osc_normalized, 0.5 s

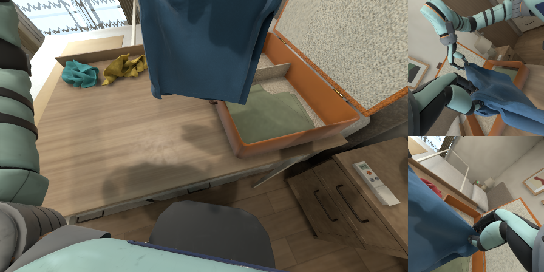R 512 -42 365, 3 -2 -100, 100 -5 3, 4, tips 13 35 102, 17 51 105, 3 52 105. L 495 156 366, 18 -11 -98, -10 99 -13, 2, tips 12 -35 102, 18 -49 104, 3 -51 104. Base. Head 9 49. Camera 168 12 425, 49 10 -86, 15 -99 -3

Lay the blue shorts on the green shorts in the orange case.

[0.311, -0.413, -0.017, -0.059, -0.075, 0.177, 1.00, 0.000, 0.000, 0.000, 0.000, 0.000, 0.000, 0.000, 0.000, 0.000, 0.166, -0.435, -0.025, -0.049, -0.067, 0.179, 1.00, 0.000, 0.000, 0.000, 0.000, 0.000, 0.000, 0.000, 0.000, 0.000, 0.000, 0.000, 0.000, 0.000, 0.000]
